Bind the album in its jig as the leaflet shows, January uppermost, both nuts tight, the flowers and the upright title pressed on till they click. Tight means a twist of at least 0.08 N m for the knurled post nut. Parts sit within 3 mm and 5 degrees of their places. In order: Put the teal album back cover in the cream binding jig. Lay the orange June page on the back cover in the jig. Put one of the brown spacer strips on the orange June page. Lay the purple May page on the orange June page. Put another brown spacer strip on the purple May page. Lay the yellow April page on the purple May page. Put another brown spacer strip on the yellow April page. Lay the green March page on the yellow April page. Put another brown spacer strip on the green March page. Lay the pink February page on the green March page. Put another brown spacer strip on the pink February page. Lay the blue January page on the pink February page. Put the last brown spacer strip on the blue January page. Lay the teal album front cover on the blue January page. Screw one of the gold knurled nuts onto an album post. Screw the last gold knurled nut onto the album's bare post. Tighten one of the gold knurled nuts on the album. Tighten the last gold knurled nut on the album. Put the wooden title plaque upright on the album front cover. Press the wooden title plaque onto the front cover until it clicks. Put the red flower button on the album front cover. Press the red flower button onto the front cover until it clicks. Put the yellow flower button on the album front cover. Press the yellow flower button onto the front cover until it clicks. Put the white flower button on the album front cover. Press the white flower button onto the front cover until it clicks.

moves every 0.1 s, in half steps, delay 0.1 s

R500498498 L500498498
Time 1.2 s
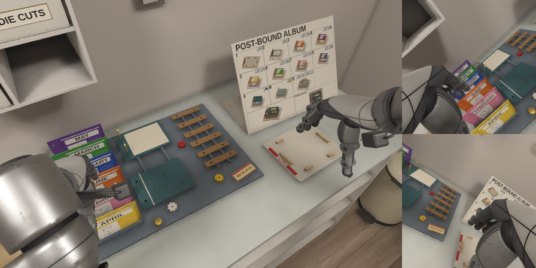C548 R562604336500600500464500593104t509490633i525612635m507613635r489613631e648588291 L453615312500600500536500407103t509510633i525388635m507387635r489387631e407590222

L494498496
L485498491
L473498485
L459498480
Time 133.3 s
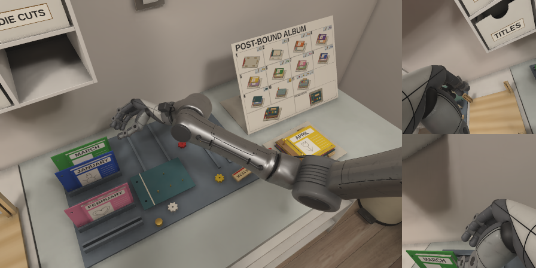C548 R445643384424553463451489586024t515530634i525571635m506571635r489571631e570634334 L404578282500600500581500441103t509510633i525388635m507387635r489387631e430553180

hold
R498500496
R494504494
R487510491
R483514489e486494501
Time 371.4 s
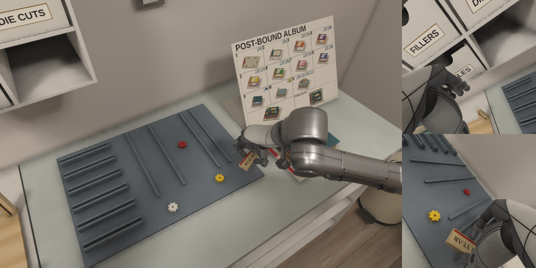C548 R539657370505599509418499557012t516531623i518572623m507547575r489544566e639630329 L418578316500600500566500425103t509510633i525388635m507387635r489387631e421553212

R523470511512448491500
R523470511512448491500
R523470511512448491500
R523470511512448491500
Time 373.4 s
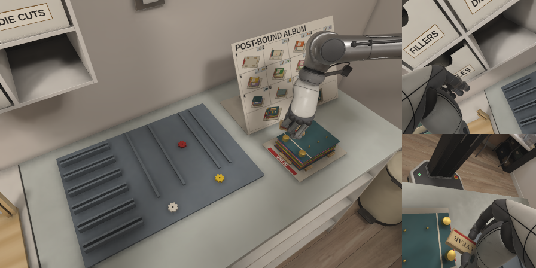C548 R569646389487597522481519404012t517531622i518572623m507547574r489544565e653568368 L419578317500600500566500425103t509510633i525388635m507387635r489387631e421553212

R535516522489450485500t499503499
R537518520489450483500t499503499
R535518520491450482500t499503499
R533516518491454484500t499503500
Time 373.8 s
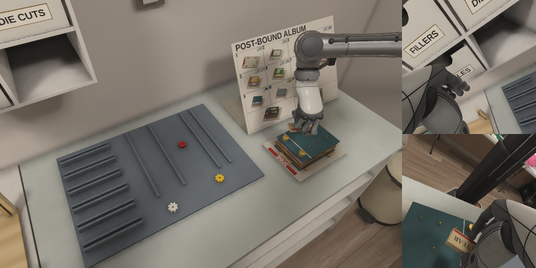C548 R578650394491599509521511403012t517532622i518572623m507547574r489544565e645571371 L419578317500600500566500425103t509510633i525388635m507387635r489387631e421553212

R529514516493460488500t499503500
R523510511495468490500t499503499
R514506507498478492500t499503499
R508504504498488494500t499503499
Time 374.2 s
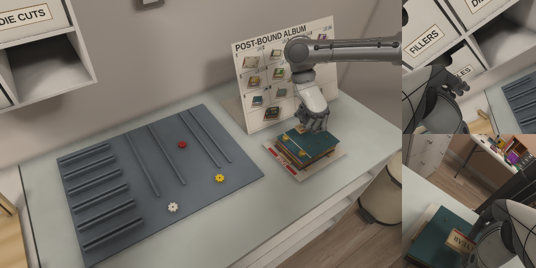C548 R583653397497600502547503412012t517531622i518572623m507547574r489544565e639574373 L419578317500600500566500425103t509510633i525388635m507387635r489387631e421553212

R504502500500494496500t499503499
Rt499503499
Rt499503499
Rt499503499
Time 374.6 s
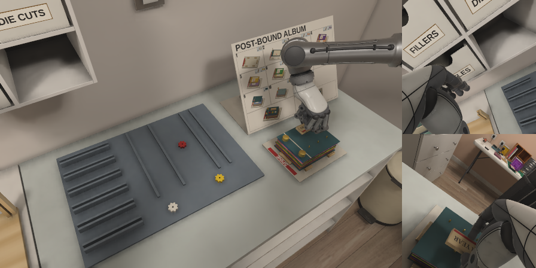C548 R584653398499600501551502414012t517532622i518572623m507547574r489544565e637574373 L419578317500600500566500425103t509510633i525388635m507387635r489387631e421553212

Rt499503499
Rt499503499
Rt499503500
Rt499502500
Rt499503499
Rt499503499
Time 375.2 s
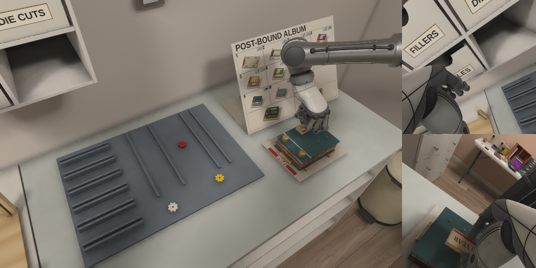C548 R584653398499600501551502414012t516531622i518572623m507547574r489544565e637575373 L419578317500600500566500425103t509510633i525388635m507387635r489387631e421553212

hold
hold
hold
R504502500498500500500e490496505
R506506502e488490507
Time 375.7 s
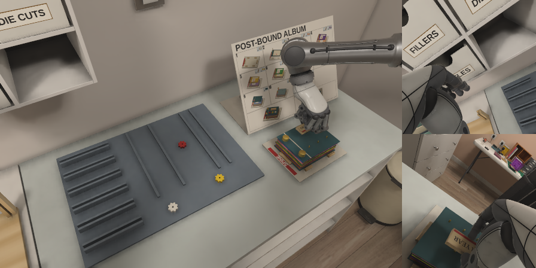C548 R584653398499600501551502414012t517531622i518572623m507547574r489544565e637575373 L419578317500600500566500425103t509510633i525388635m507387635r489387631e421553212

R506510504498500498500e484494507
R506510504
R504510502
R504510500
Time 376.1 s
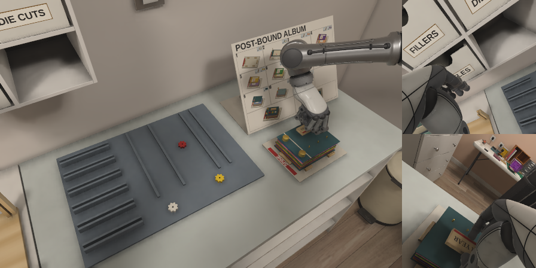C548 R585656399500600499551500414012t517531622i518572623m507547574r489544565e635573374 L419578317500600500566500425103t509510633i525388635m507387635r489387631e421553212

R502510498
R500508498
R500508498
R500506498500500500500
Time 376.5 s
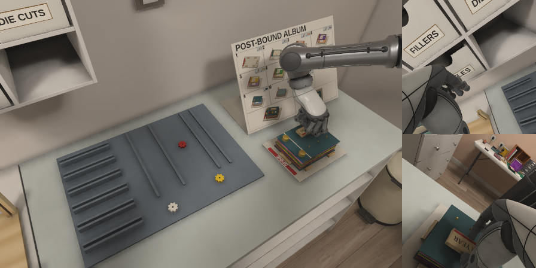C548 R586658399500600499551500414012t517531622i518572623m507547574r489544565e635575374 L419578317500600500566500425103t509510633i525388635m507387635r489387631e421553212

R500506498
R502504498
hold
hold
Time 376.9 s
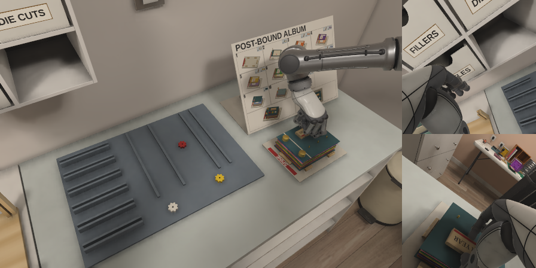C548 R586660399500600499551499414012t517531622i518572623m507547574r489544565e634576374 L419578317500600500566500425103t509510633i525388635m507387635r489387631e421553212

R500498496
hold
R500498498
Rt500502500
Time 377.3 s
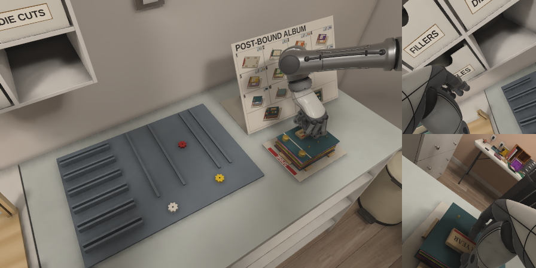C548 R586660399500600499551499414012t517531622i518572623m507547574r489544565e634576374 L419578317500600500566500425103t509510633i525388635m507387635r489387631e421553212

Rt500501500i500499500
Rt500499500i500501500
hold
Rt500499500i500501500
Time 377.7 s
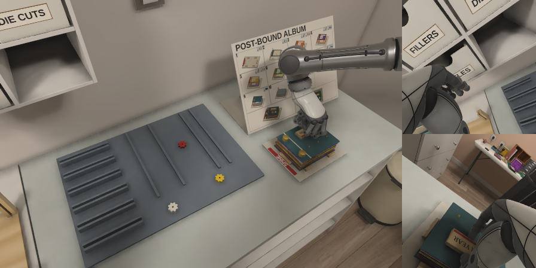C548 R586660399500600499551499414013t516531622i518573624m507547574r489544565e634576374 L419578317500600500566500425103t509510633i525388635m507387635r489387631e421553212

Rt500499500i500501500
Rt500497500i500503500
Rt499496500m500500501r500500501
Ri499501500m500500504r500499504
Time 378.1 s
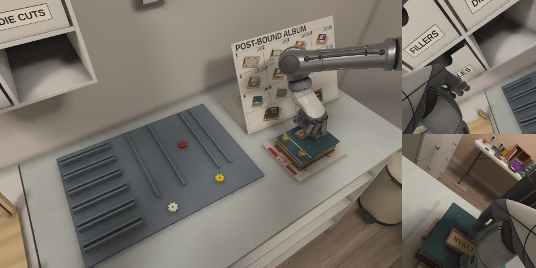C548 R586660399500600499551499414016t516529622i518575624m507547574r489544565e634576374 L419578317500600500566500425103t509510633i525388635m507387635r489387631e421553212

Ri499500500m500500505r500499505
Rt500499500m500500504
Rr500500502
Rm500500502
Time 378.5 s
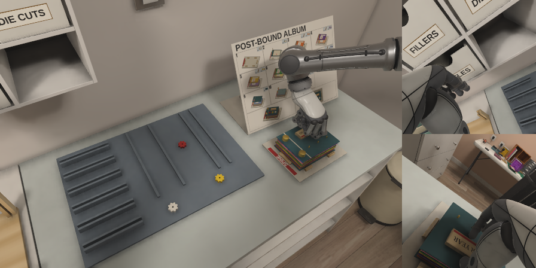C548 R586660399500600499551499414019t516526622i517576624m507547579r489543570e634576374 L419578317500600500566500425103t509510633i525388635m507387635r489387631e421553212

R502494498m500500501r500500501
R502492498
R500490496
R500486496
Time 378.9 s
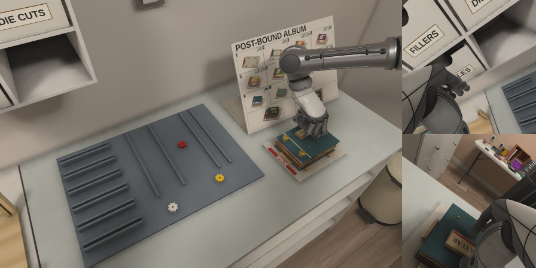C548 R586659399500600499551499414020t516526622i517576624m507547580r489543571e634575374 L419578317500600500566500425103t509510633i525388635m507387635r489387631e421553212

R502488498
R502490498
hold
hold
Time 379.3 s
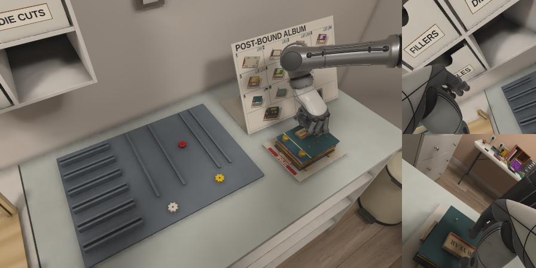C548 R586657399500600499551500414020t516526622i517576624m507547580r489543571e635574374 L419578317500600500566500425103t509510633i525388635m507387635r489387631e421553212

Rt500502500i500498500
Rt501505500i501495500
Rt501505500
Rt501505500i501495500
Rt501505500i500495500
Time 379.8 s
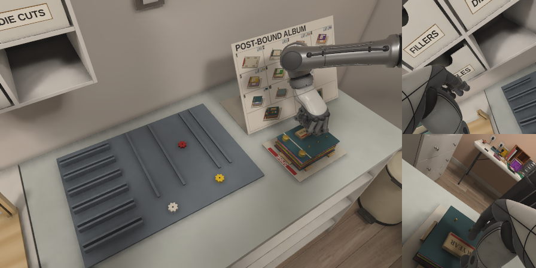C548 R586657399500600499551499414014t516530622i518572624m507547580r489543571e635574374 L419578317500600500566500425103t509510633i525388635m507387635r489387631e421553212

Rt501505500i500495500
Rt501505500i500495500
Rt501505500i501495500
Rt501505500i501495500
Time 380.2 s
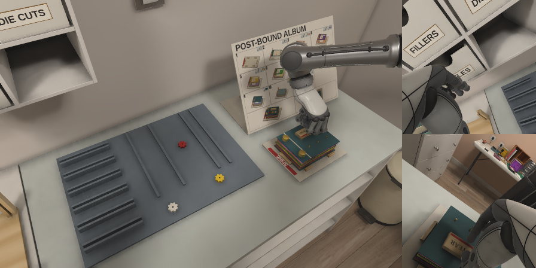C548 R586657399500600499551499414005t517536622i518567624m507547580r489543571e635574374 L419578317500600500566500425103t509510633i525388635m507387635r489387631e421553212

Rt500502499i500497499
Rt500503499i500496499m500500498r500500498
Rt500501500i500499500m500501500r500500501
Rt500503500i500498499m500500499r500500499
R500500498i500498499m500500498r500501497
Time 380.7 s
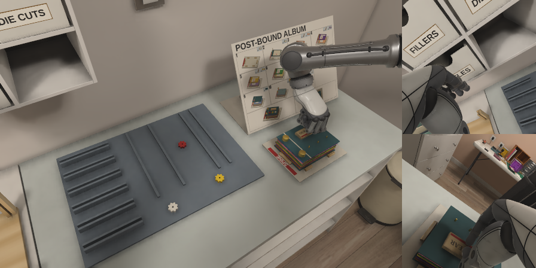C548 R586657399500600499551499414000t518541622i519561624m507547579r489543571e635574374 L419578317500600500566500425103t509510633i525388635m507387635r489387631e421553212

R500502496t500499500i500500501m500500502r500500501
R500504496r500500502
R502506498
R502506498
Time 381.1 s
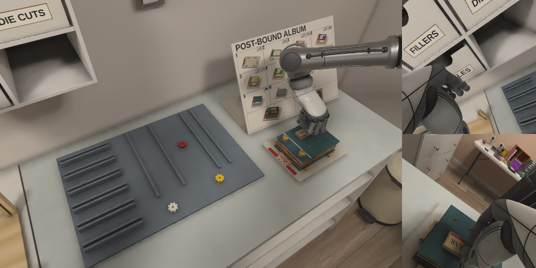C548 R586658398500600499551499414000t518541622i519561624m507547580r489544571e635575374 L419578317500600500566500425103t509510633i525388635m507387635r489387631e421553212

R502510498
R502512498
R502514498
R502516498t500501500i500500501m500500499r500500499
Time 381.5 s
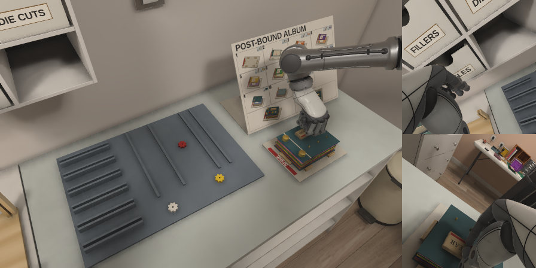C548 R586659398500600500551499414000t518540622i520560622m507547580r489544571e635575374 L419578316500600500566500425103t509510633i525388635m507387635r489387631e421553212

Rt500502500i500499500m500500497r500500497
Rm500500496
R502514500r500500497
Rm500500497r500501497
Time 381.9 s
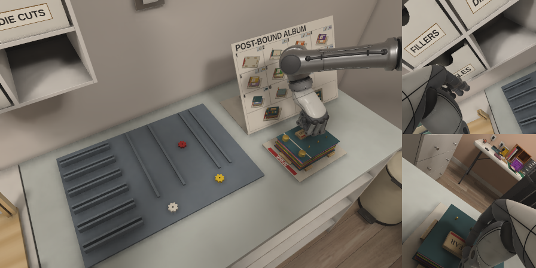C548 R586659398500600500551500414000t518541621i520559621m507547577r489544569e635575374 L418578316500600500566500425103t509510633i525388635m507387635r489387631e421553212

R502512498
Rm500500498
R502508498498500500500t500500501i500501502m500500501r500500501
R502502498t499498501i499503502m500500502r500499503
R502490500t499497501i499505502r500499505
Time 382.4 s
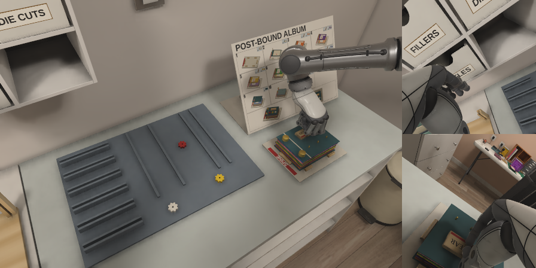C548 R586659398501600500551499414000t518541621i520559621m507547575r489545566e634576374 L419578316500600500566500425103t509510633i525388635m507387635r489387631e421553212

R498476500500502502500t499495501i498506502m500500502
R486462497504506504500t499493501i499508501m500500502
R471456492508514504500t499491500i499509500m500500502
R451460489514522507500t499490500i499510500m500500502
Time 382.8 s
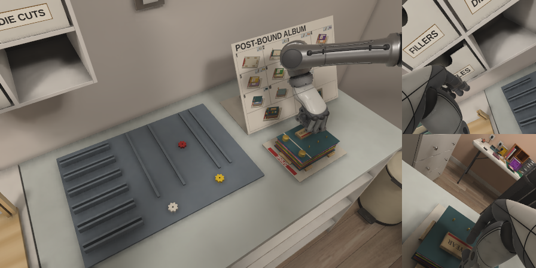C548 R584655398499600500549501413004t517536622i518566623m507547578r489544571e636573374 L419578317500600500566500425103t509510633i525388635m507387635r489387631e421553212

R431468488519530511500t499491500i499508500m500500502
R417476485523538513500i499505500
R405480483527542515500e484500505
R401482481527544515500
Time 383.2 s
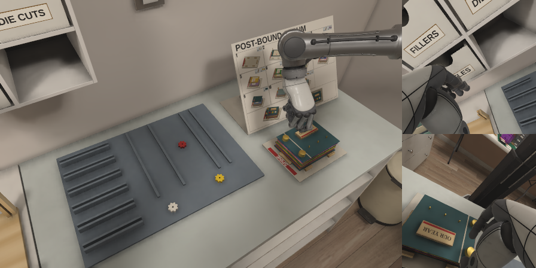C548 R570648397495599515529516406020t516525622i517576623m507547580r489544571e636571375 L419578317500600500566500425103t509510633i525388635m507387635r489387631e421553212

R401480481527544517500
R401482481527544517500
R399482482527544517500
R401488485523544517500
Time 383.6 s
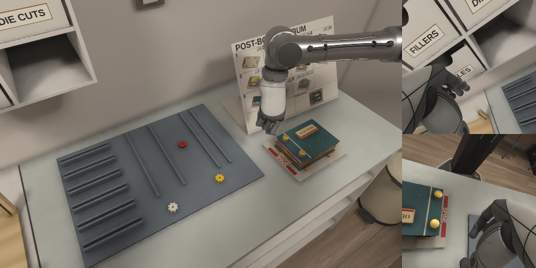C548 R548644394494593537494537407021t515524622i517577623m507547580r489544571e631573376 L419578316500600500566500425103t509510633i525388635m507387635r489387631e421553212

R407494487517544515500
R415502491507544514500
R422512496499546514500
R430522502489546515500
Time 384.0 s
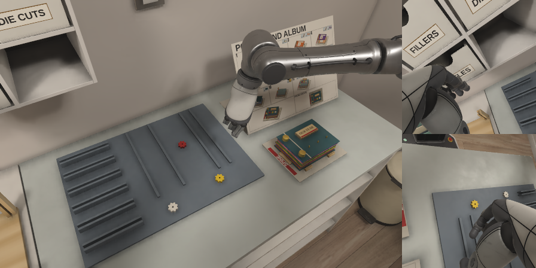C548 R528642392500587549461545420021t515524622i517577623m507547580r489544571e620580376 L419578316500600500566500425103t509510633i525388635m507387635r489387631e421553212

R436528504483546515500
R438532503479546515500
R440534503479546515500
R440532505479546515500
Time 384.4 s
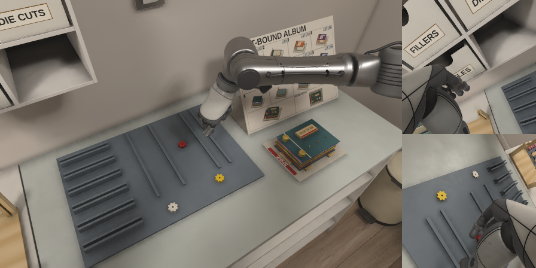C548 R513648393507593536431531435021t515524622i517577623m507547580r489544571e610588373 L419578316500600500566500425103t509510633i525388635m507387635r489387631e421553212

R440532505479548515500
R440532505479548515500
R442534505479546515500
R448532505483542515500
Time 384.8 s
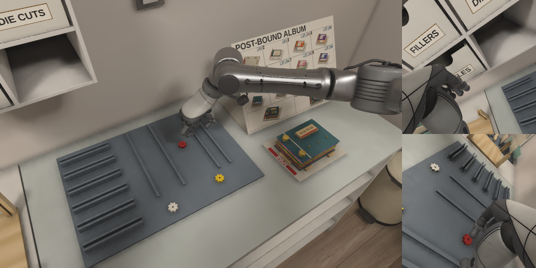C548 R500656394507598517409513460021t515524622i517577623m507547580r489544571e600596369 L418578316500600500566500425103t509510633i525388635m507387635r489387631e421553212

R456528502485536513500
R468520502488528509500
R478514501492520506500
R488508501496512504500
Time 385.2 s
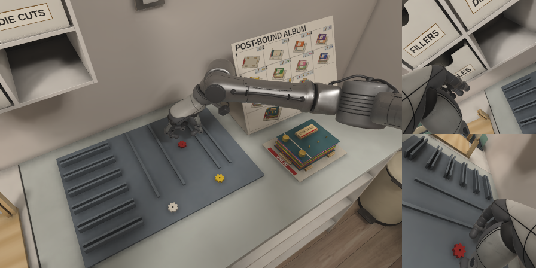C548 R489662394502600502401502485021t515524622i517577623m507547580r489544571e593602364 L418578316500600500566500425103t509510633i525388635m507387635r489387631e421553212

R496502498498506502500
R500500498500502502500
hold
hold
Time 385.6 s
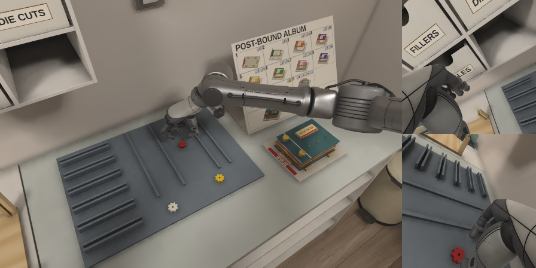C548 R487663394500600500400500491021t515524622i517577623m507547580r489544571e592604363 L418578316500600500566500425103t509510633i525388635m507387635r489387631e421553212

hold
hold
hold
R504498500
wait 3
R502500498
R502504498
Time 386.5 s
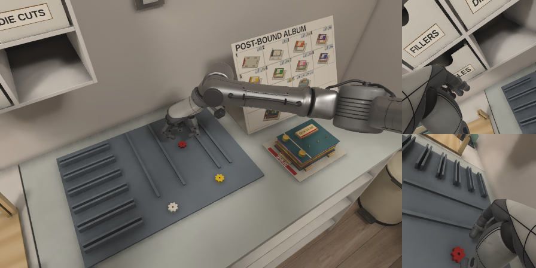C548 R487663394500600500400500491021t515524622i517577623m507547580r489544571e592604363 L418578316500600500566500425103t509510633i525388635m507387635r489387631e421553212

R502510500500498500500
R502514500
R502518500500498500500
R502520498
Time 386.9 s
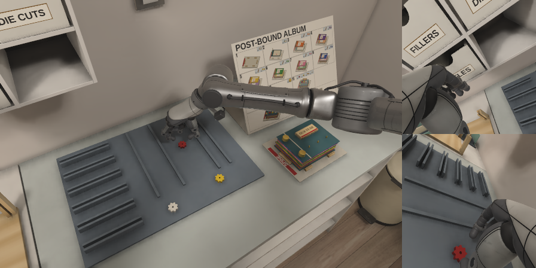C548 R487665394500600500400500490021t515524622i517577623m507547580r489544571e591604363 L418578316500600500566500425103t509510633i525388635m507387635r489387631e421553212

R502518498
R504518498
R502514498
R502512500
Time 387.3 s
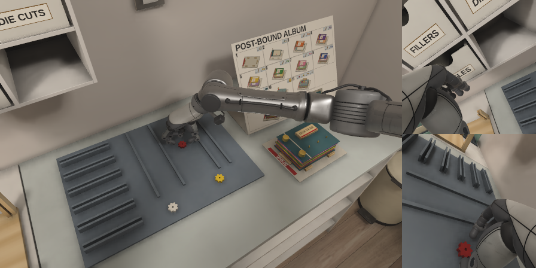C548 R487670394500600500401500490021t515524622i517577623m507547580r489544571e590606362 L418578316500600500566500425103t509510633i525388635m507387635r489387631e421553212

R502506500
R502504498
hold
Rt500504500i500497500
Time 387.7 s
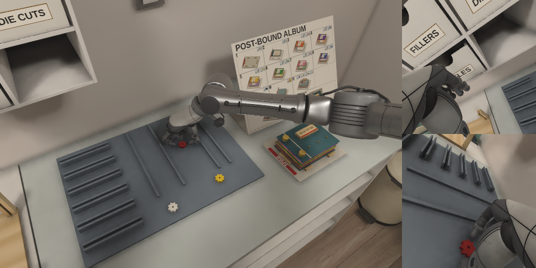C548 R487672394500600500401500490021t515524622i517577623m507547580r489544571e590606361 L418578316500600500566500425103t509510633i525388635m507387635r489387631e421553212

Rt501505500i501496500
Rt501505500
Rt501504500i501496501
Rt501504500i500496501
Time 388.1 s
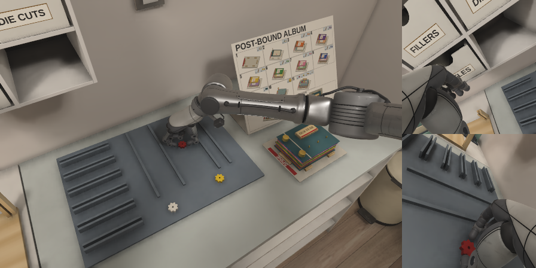C548 R487672394500600500401500490015t516529622i518574623m507547580r489544571e590606361 L418578316500600500566500425103t509510633i525388635m507387635r489387631e421553212

Rt501504500i500496501
Rt501504500i500495500
Rt500501500i500499500
Rt500502499i500497499m500500498r500500498
